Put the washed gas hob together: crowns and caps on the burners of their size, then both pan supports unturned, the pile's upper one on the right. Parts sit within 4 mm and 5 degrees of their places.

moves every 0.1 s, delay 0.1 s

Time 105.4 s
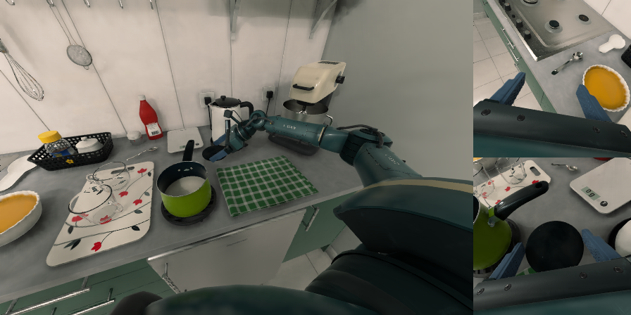C537 R482588379421562502503499600099e585552332 L338563251426561527535500594090e388533162 E470538

R524466467e534482482 L470488452500482501500
R525469464 L473488450500481501500
R526475461500498500500 L476488449500481500500e511496488
R527481457500496500500 L478488447500481500500e512496487
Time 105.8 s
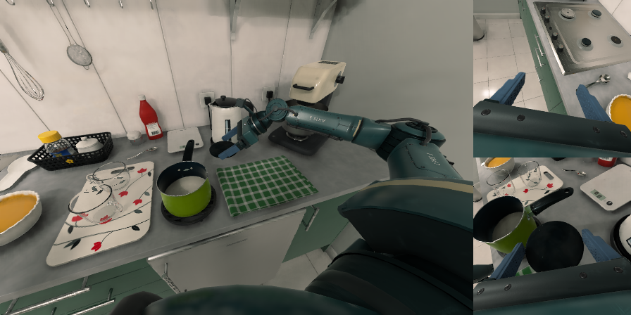C537 R492576366421562502503499600099e596547326 L327558234421561510512500599090e392531157 E470538

R528487455499494500500 L481488446500482501500e512498488
R528493454499494500500 L484488445499482501500e512496489
R528497453499494500500 L487488444499482500500
R527499453500494500500 L490488444500482500500
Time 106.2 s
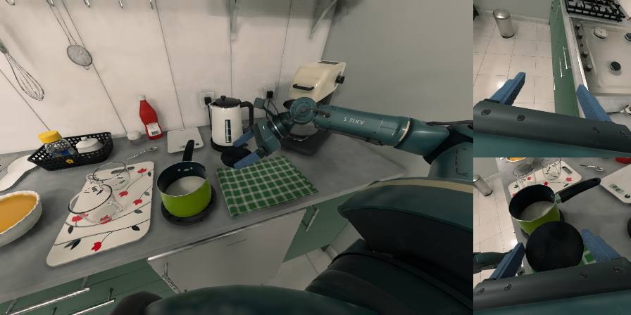C537 R505571345421562496495500600099e613540310 L319552208422560486482500598090e398529151 E470538

R526500455500494500500 L492489443500481501500
R524500458500495500500 L495489443500482501500
R520500467499496500500 L498488443500482500500
R513500478499497500500 L501488443500482500500
